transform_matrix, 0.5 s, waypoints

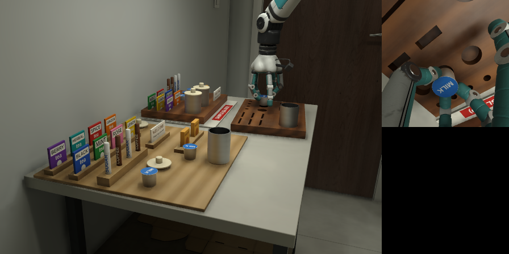R 517 -438 862, 0 0 -100, 100 5 0, 27, tips 0 -22 147, 89 -29 145, 13 17 146, -13 17 147, -89 -29 145. Base. Camera 329 819 1174, 33 -89 -33, -94 -35 1
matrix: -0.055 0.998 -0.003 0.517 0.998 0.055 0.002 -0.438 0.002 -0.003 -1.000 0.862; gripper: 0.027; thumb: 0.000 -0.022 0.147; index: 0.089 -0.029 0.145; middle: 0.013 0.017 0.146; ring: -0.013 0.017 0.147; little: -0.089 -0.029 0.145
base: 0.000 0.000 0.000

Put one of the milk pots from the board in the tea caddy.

matrix: -0.055 0.998 -0.016 0.517 0.998 0.055 -0.010 -0.439 -0.009 -0.017 -1.000 0.851; gripper: 0.012; thumb: 0.000 -0.015 0.144; middle: 0.011 0.015 0.145; ring: -0.009 0.009 0.143
